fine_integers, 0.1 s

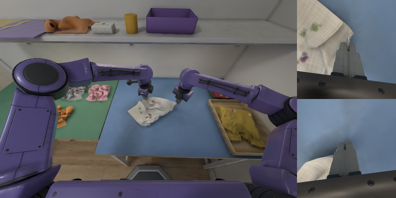R 518 -190 64, 11 -1 -99, -69 -72 -7, 2. L 552 18 65, 12 -2 -99, 94 -33 12, 3. Base. Head 0 50. Camera 127 0 555, 64 0 -77, 0 -100 0
51761,-18951,6441,-28751,11617,-1691,184,55160,1826,6510,24926,17711,1317,346,0,0,0,-2,8734

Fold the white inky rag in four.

50335,-18251,8318,-27307,14239,-2121,0,53232,2817,8389,24084,18415,1703,0,1,0,2,0,8727
